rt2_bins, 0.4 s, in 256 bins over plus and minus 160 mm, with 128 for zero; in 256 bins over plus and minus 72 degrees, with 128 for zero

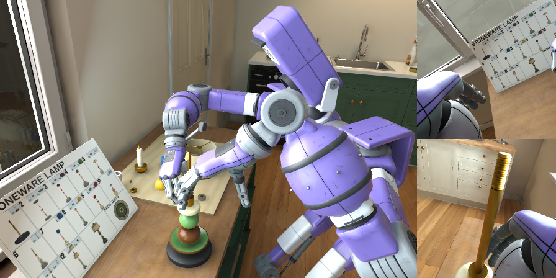R 487 -2 206, -28 28 -92, 70 71 0, 31, tips 15 24 125, 23 70 126, 6 70 125, -10 40 66. L 493 230 362, 0 0 -100, -91 42 0, 96, tips 15 12 123, 21 -106 124, 4 -106 125, -13 -107 122. Base. Camera 675 669 722, -31 -84 -44, -94 34 3

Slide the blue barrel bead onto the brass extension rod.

0 144 76 146 128 128 124 171 128 128 128 128 128 128 128 128 128 128 128 128 128 128 128 128 128 128 0 128 128 128 128 128 128 128 128 128 128 128 128 128 128 128
